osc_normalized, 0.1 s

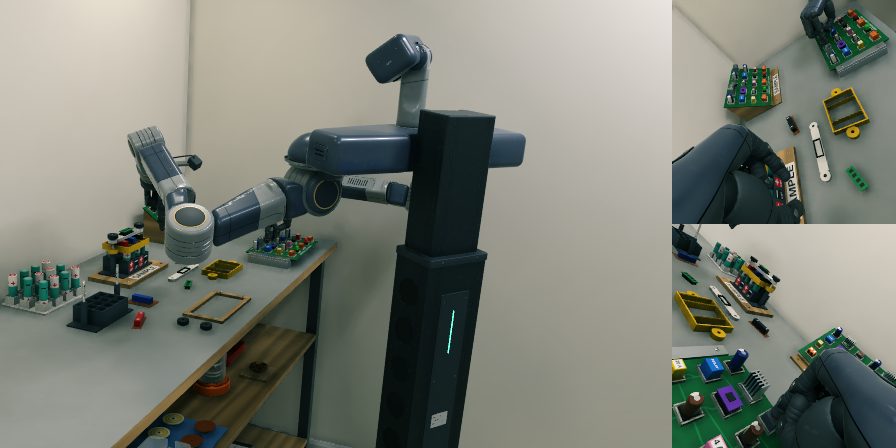R 593 20 48, 2 37 -93, 25 90 36, 0, tips 21 44 80, 18 48 125, 6 44 75, -10 40 66, -22 38 60. L 407 411 168, -1 0 -100, -82 58 0, 11, tips 15 -28 124, 15 -65 125, 6 -43 74, -10 -40 66, -21 -39 59. Base. Camera -1182 1041 650, 79 -56 -26, -56 -82 9

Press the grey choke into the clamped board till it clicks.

[-0.004, -0.003, -0.015, 0.000, 0.000, 0.000, 1.00, 0.000, 0.000, 0.000, 0.000, 0.000, 0.000, 0.000, 0.000, 0.000, 0.000, 0.000, 0.000, 0.000, 0.000, 0.000, -0.002, -0.001, 0.001, 0.000, 0.000, 0.000, 0.79, 0.000, 0.000, 0.000, 0.000, 0.000, 0.000, 0.000, 0.000, 0.000, 0.000, 0.000, 0.000, 0.000, 0.000, 0.000, 0.000, 0.000, 0.000]
